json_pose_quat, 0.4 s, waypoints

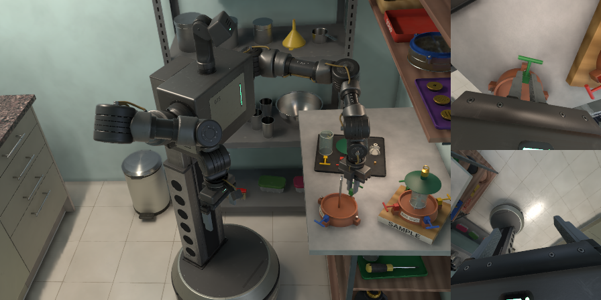R 376 -402 318, 0 0 -100, 0 -100 0, 110. L 579 135 71, 0 0 -100, 98 -19 0, 15. Base. Camera 1011 -1126 1321, -49 61 -62, 81 57 -9
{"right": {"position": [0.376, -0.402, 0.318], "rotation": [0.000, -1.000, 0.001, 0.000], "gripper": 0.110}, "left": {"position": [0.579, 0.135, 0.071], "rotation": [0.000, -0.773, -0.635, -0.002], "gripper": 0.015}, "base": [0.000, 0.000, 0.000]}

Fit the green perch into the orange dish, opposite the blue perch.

{"right": {"position": [0.377, -0.402, 0.318]}, "left": {"position": [0.580, 0.137, 0.045], "rotation": [0.000, -0.774, -0.634, -0.004], "gripper": 0.000}, "base": [0.000, 0.000, -0.001]}
